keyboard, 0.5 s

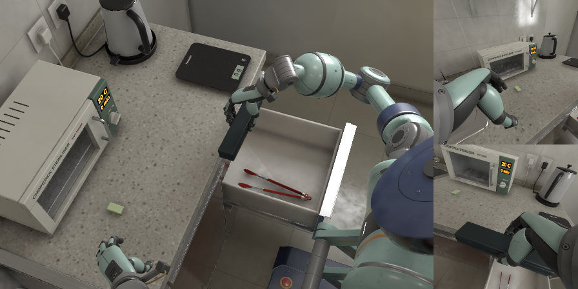R 9 1106 781, -10 94 -33, -90 6 43, 40, tips 15 18 124, 21 73 125, 4 74 124, -12 74 122. L -245 1013 366, 14 88 46, 82 16 -55, 70, tips 15 -4 124, 21 -89 125, 4 -90 126, -12 -90 122. Camera 1987, -5 84 54, 100 5 0

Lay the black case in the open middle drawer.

R> d90 f83 w25 i4 e22 l14 x15
